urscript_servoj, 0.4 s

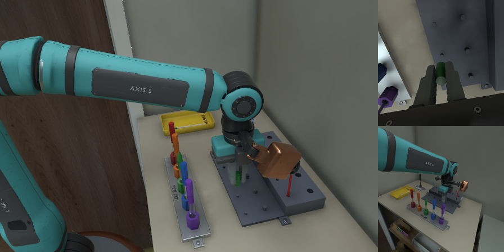R joints 7 -9 116 0 73 84, 550 -57 75, 0 0 -100, 100 -1 0, 14. Camera 363 -569 597, 13 82 -56, 97 -21 -8
servoj([0.1145, -0.1553, 2.0176, -0.0027, 1.2797, 1.4627])
rq_move(222)

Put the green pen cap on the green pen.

servoj([0.0868, -0.2410, 1.9083, -0.0021, 1.4762, 1.4897])
rq_move(235)
